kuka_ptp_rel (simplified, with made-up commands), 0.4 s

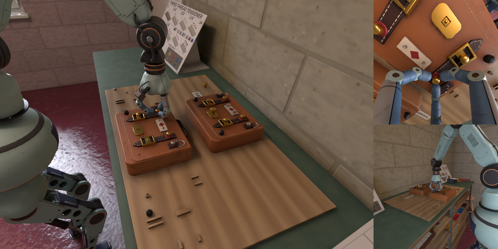R joints 37 24 112 7 38 -130, 346 -277 76, 0 0 -100, 6 100 0, 20, tips 0 -18 133, 15 9 133, -16 9 133. Torso joints 279. Base. Camera 22 -775 503, 52 57 -63, 75 -66 3

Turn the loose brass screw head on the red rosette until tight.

PTP_REL {A1 0.03, A2 -0.01, A3 0.05, A4 0.10, A5 -0.13, A6 -34.91}
GRIP(20.1)
